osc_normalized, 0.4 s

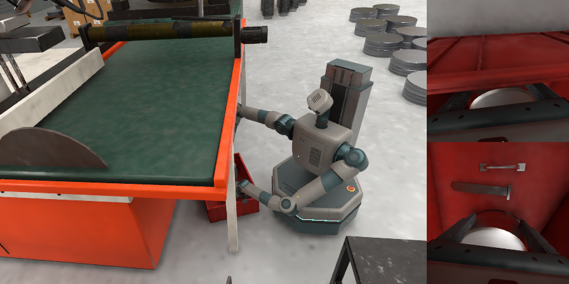R 345 -517 61, 16 18 -97, -93 35 -9, 117. L 409 -339 57, -5 -36 -93, 95 -32 7, 117. Camera 1271 695 1612, -45 -66 -60, -79 61 -8

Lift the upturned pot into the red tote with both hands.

[-0.040, -0.120, 0.045, 0.002, -0.007, 0.006, -1.00, 0.042, 0.113, 0.047, 0.013, 0.008, -0.007, -1.00]
